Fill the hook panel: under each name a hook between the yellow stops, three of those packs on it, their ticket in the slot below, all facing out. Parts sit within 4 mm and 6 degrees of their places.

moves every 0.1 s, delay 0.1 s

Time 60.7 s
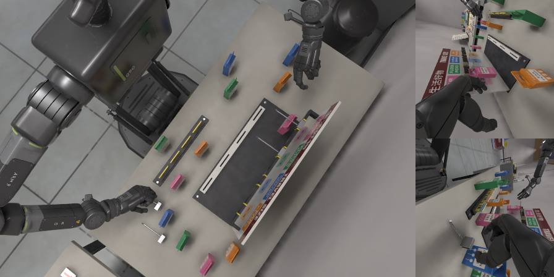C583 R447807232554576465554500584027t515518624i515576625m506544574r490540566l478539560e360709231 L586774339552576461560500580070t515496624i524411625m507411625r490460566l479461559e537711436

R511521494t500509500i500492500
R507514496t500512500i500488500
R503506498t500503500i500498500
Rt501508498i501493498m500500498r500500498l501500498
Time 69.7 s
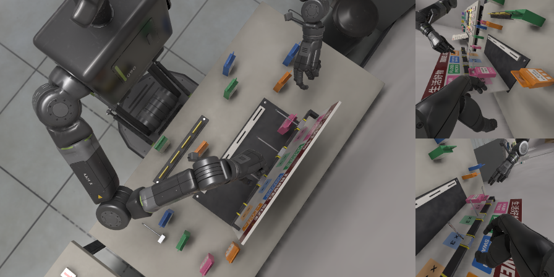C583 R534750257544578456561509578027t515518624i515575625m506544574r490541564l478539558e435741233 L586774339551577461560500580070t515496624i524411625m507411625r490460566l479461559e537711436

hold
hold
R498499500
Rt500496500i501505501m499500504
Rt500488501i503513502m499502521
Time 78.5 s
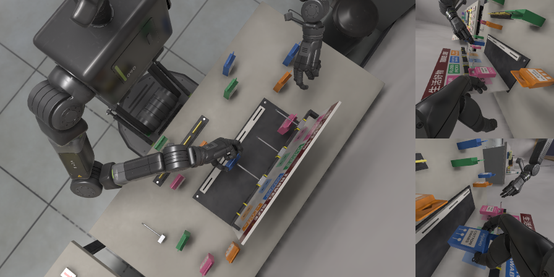C583 R519777268560567456559500581050t515515624i524580626m507580625r489542556l478542551e405766253 L586774339551577461560500580070t515496624i524411625m507411625r490460566l479461559e537711436

hold
hold
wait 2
R498499499
hold
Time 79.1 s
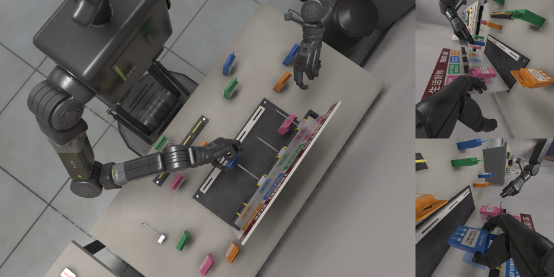C583 R519777268560567456559500581050t515515624i524580626m507580625r489542556l478542551e405766253 L586774339551577461560500580070t515496624i524411625m507411625r490460566l479461559e537711436

hold
hold
R506500494500499500500
R513501489501498500500
R518501485
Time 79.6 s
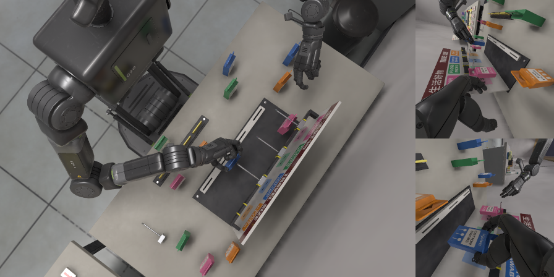C583 R519777268560567456559500581050t515515624i524580626m507580625r489542556l478542551e405766253 L586774339551576461560500580070t515496624i524411625m507411625r490460566l479461559e537711436

R520501484
R522500483
R522500483
R519501484
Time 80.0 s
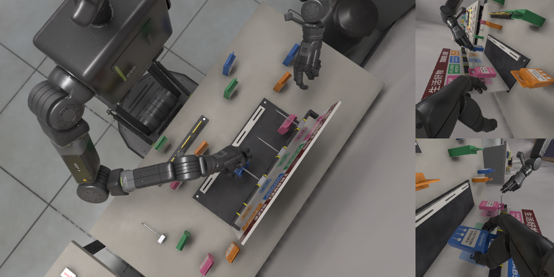C583 R527778262561567458558499582050t515515624i524580626m507580625r489542556l478542551e412763249 L586774339551577461560500580070t515496624i524411625m507411625r490460566l479461559e537711436

R515502488
R509502493t502515498m499492498r500501500
hold
R499499499
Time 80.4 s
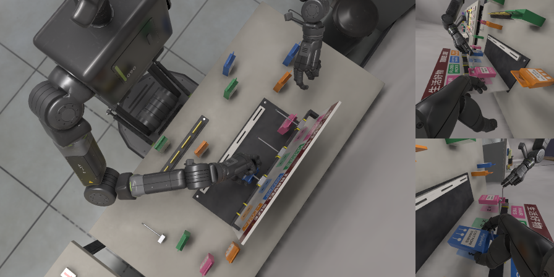C583 R534779257561567458558499582050t516515624i524580626m506580625r490542556l478542551e418761247 L586774339551577461560500580070t515496624i524411625m507411625r490460566l479461559e537711436

hold
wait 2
Rt500511499i500494499m500495499
Rt500504500i500498500m500498500
Rt500499500i500501500m500501500
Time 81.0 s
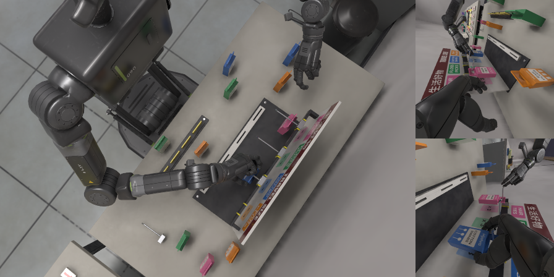C583 R534779256561567458558499582050t517515624i523580626m506580625r490543556l478542551e418761247 L586774339551577461560500580070t515496624i524411625m507411625r490460566l479461559e537711436

Rt500499500i500502500
Rt500499500i500502500m500502500
Rt500499500
Rt500497500i500503500m500503500
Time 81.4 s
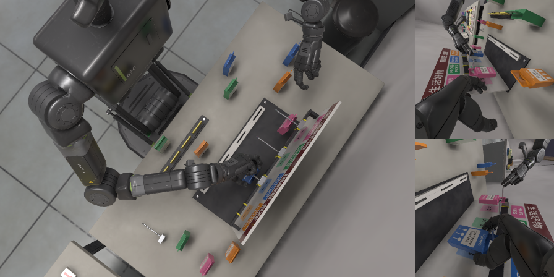C583 R534779256561567458558499582055t516512625i524583626m506582625r490543556l478542551e418761247 L586774339551577461560500580070t515496624i524411625m507411625r490460566l479461559e537711436

Rt499496500i500503500m500504500r500500503l500499503
Rm500503500r500499504
Rm500501500r501496505l501498506
R497498501t499497500i500503500m500503500r500498505
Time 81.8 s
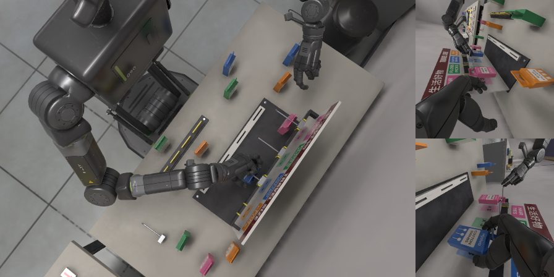C583 R534779256561567458558499582062t516509625i524585626m506586625r490542559l478541554e418761247 L586774339551577461560500580070t515496624i524411625m507411625r490460566l479461559e537711436

R488494508t499496500i500504500m500504500r500500504l500500503
R477490515r500501503l500500502
R468486522r500500502l500500502e477507508
R463486522r500500502e473507508
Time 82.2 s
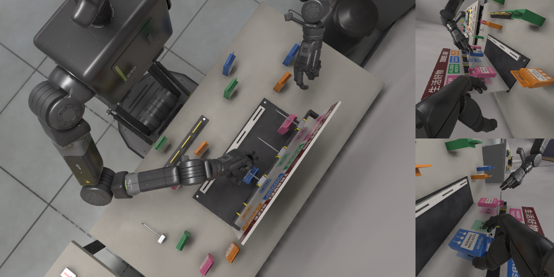C583 R529777261561567458558499582069t515505625i524589626m506589625r490541564l478540558e415762248 L586774339551577461560500580070t515496624i524411625m507411625r490460566l479461559e537711436

R460495508
R459506490r500500501
R463514471500501500500
R470516460
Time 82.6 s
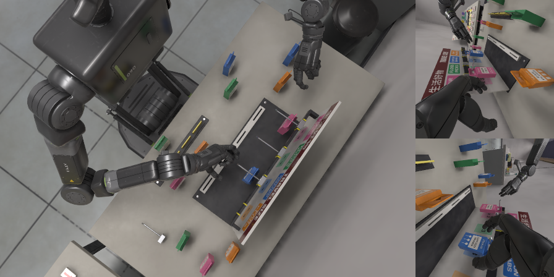C583 R513776262561567457558499582070t515505625i524589626m506589625r490541566l478539559e400762248 L586774339551577461560500580070t515496624i524411625m507411625r490460566l479461559e537711436

R477514451
R482509448
R486506446e482469478
R486505445e487472481
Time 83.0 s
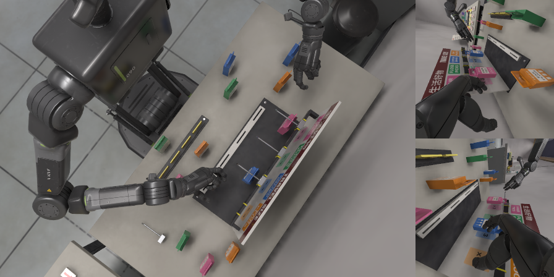C583 R504781243561567457558499581070t515505625i524589626m506589625r490540566l478539559e386750239 L586774339551577461560500580070t515496624i524411625m507411625r490460566l479461559e537711436

R487505446
R487504446
R486504446
R486504446
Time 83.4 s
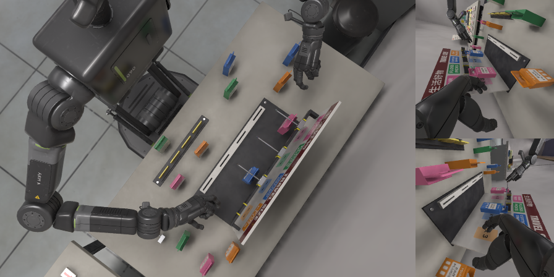C583 R498783220561567457558499581070t515505625i524589626m506589625r490540566l478539559e382740232 L586774339551577461560500580070t515496624i524411625m507411625r490460566l479461559e537711436

R487504448
R487504447499501500500
R486504448
R486503452
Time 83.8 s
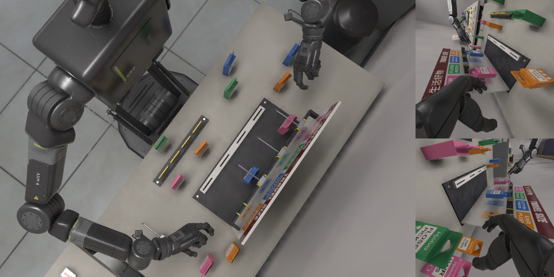C583 R493785198560567456559499581070t515505625i524589626m506589625r490540566l478539559e382739231 L586774339551577461560500580070t515496624i524411625m507411625r490460566l479461559e537711436

R489501463
R493501477
R497500489
hold
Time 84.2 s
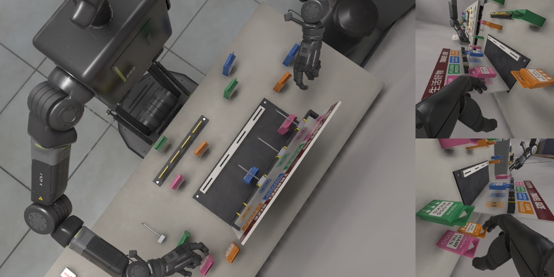C583 R489786185560567456559499581070t515505625i524589626m506589625r490540566l478539559e387740230 L586774339551577461560500580070t515496624i524411625m507411625r490460566l479461559e537711436

hold
R499499501
hold
hold
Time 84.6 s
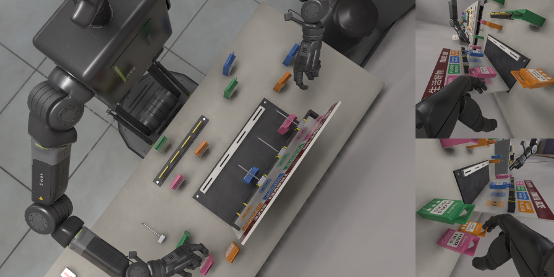C583 R489786184560567456559500581070t515505625i524589626m506589625r490540566l478539559e387740230 L586774339551577461560500580070t515496624i524411625m507411625r490460566l479461559e537711436

R505512495500499500500
R511525491500498500500
R516533490
R516531489500499501500t500501500i500499500m500497500
